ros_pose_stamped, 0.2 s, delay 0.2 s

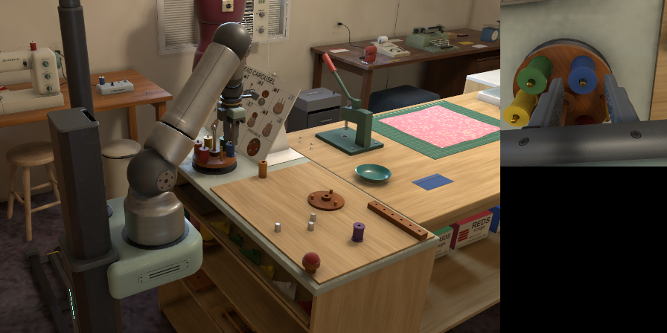R 460 365 104, 0 0 -100, 0 -100 0, 41. Base. Camera -342 -1039 786, 48 76 -44, 85 -52 3
pose: {position: {x: 0.4595, y: 0.3649, z: 0.1037}, orientation: {x: -1.000, y: -0.001, z: -0.001, w: 0.000}}
gripper: {position: 0.0412}
base: {forward: 0.0000, left: 0.0000, turn_left: 0.000}

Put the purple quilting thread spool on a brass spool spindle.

pose: {position: {x: 0.4675, y: 0.3046, z: 0.1263}, orientation: {x: -1.000, y: -0.001, z: -0.001, w: -0.001}}
gripper: {position: 0.0426}
base: {forward: 0.0000, left: 0.0002, turn_left: 0.000}
